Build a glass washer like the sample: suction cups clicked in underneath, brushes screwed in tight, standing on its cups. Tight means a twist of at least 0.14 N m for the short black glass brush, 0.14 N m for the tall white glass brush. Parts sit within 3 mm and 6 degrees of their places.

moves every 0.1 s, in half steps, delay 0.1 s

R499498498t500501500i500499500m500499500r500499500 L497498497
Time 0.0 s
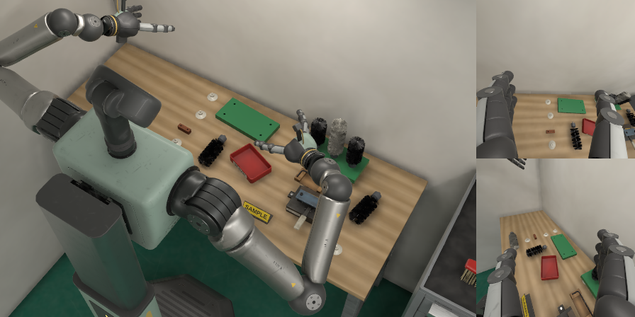C554 R519841517455531584586488550126t500425645i523574647m500574647r477574647e530859399 L423811601565546561574481436126t500576645i523426647m500426647r477426647e308802548

Rt500501498i500495500m500495500r500495500
Rt500513504i500480505m500480505r500480505
Rt500526507i500478505m500475506r500475506
Rt500528506i500479503m500475504r500475504
Ri500486500m500477501r500475501
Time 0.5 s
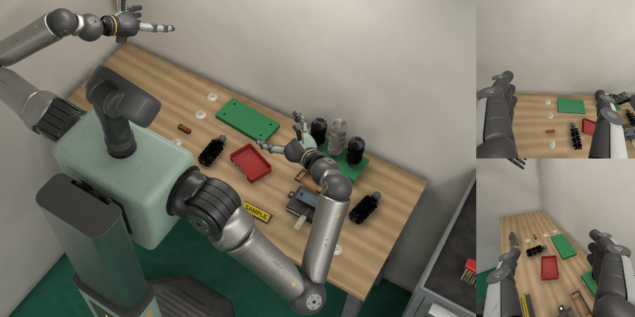C554 R519841517455531584586488550105t500435648i523558650m500558651r477558651e530859399 L423811601565546561574481436126t500576645i523426647m500426647r477426647e308802548

Rt500515500i500490499m500483499r500475499
Rt500512499i500490498m500487498r500475497
Rt500513497i500491498m500490497r500476495
Rt500515496i500491498m500491497r500477494
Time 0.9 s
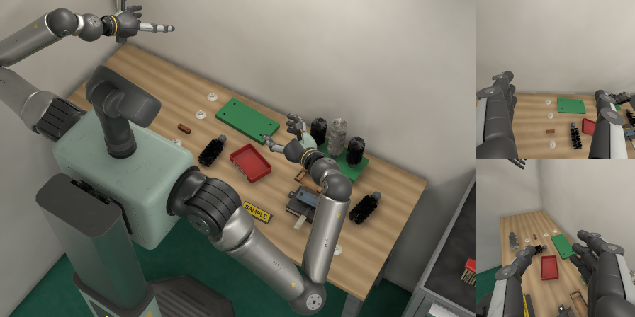C554 R519841517455531584586488550059t500457651i523542650m500534651r477527651e530859399 L423811601565546561574481436126t500576645i523426647m500426647r477426647e308802548

Rt500515494i500492497m500492496r500478491
Rt500511496r500479490
Rr500480488
Rm500499500r500482488
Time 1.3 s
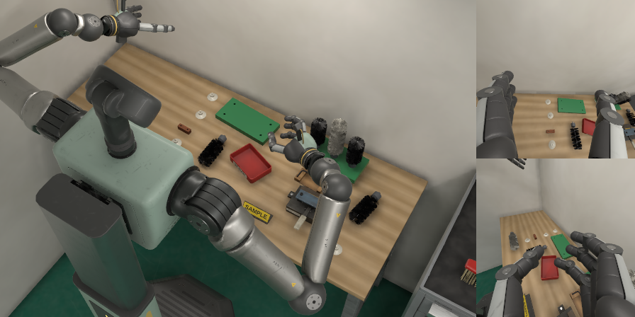C554 R519841517455531584586488550033t500473646i523532647m500524647r477500642e530859399 L423811601565546561574481436126t500576645i523426647m500426647r477426647e308802548

Rr500487489
Rr500492490
R499498496r500496492
Rr500497493
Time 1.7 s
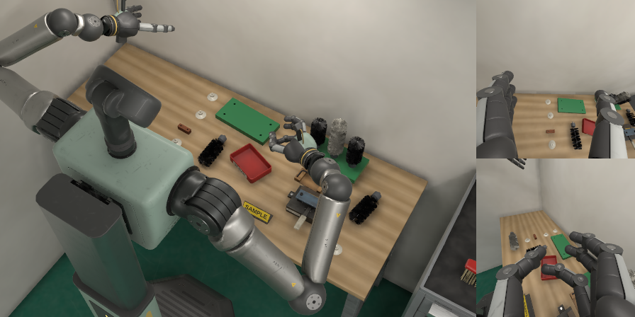C554 R519841517455531584586488550030t500475645i523531646m500523647r477482628e530859399 L423811601565546561574481436126t500576645i523426647m500426647r477426647e308802548

R499498496r500498493
Rr500498493
Rr500498493
Rr500499493
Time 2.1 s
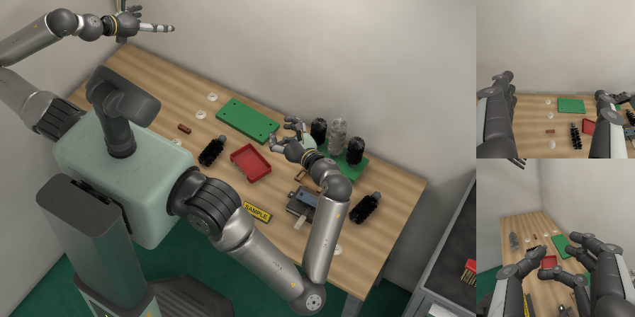C554 R519841516455531584586488550030t500475645i523531646m500523647r477479619e530859399 L423811601565546561574481436126t500576645i523426647m500426647r477426647e308802548

Rr500499493 Li500495498r500495498
Rr500500493 Li500485492r500485492
Rr500500493 Li500481490r500481490
Rr500500493 Li500478486r500478486
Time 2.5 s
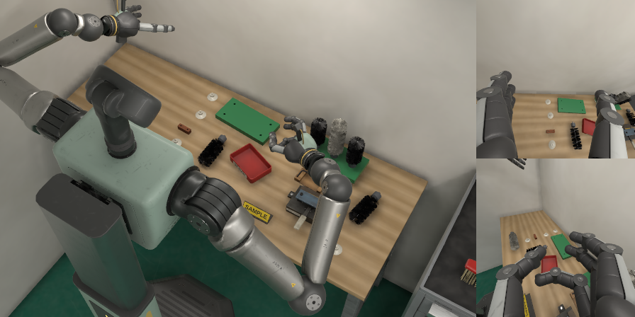C554 R519841516455531584586488550030t500475645i523531646m500523647r477477610e530859399 L423811601565546561574481436126t500576645i523421644m500426647r477421644e308802548

Rr500500493
Rr500501493 Li500490492r500490492
Rr500501494
Li500498498r500498498
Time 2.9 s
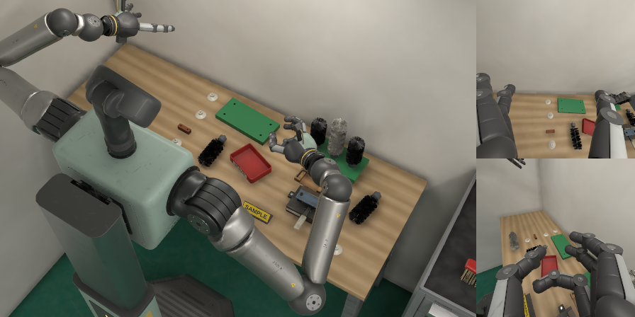C554 R519841516455531584586488550030t500475645i523531646m500523647r477478601e530859399 L423811601565546561574481436126t500576645i523399631m500426647r477399631e308802548

R501504494
R512520480498502501500e495484463
R525538464496504501500e487480443
R538556445494506502500 L499498496
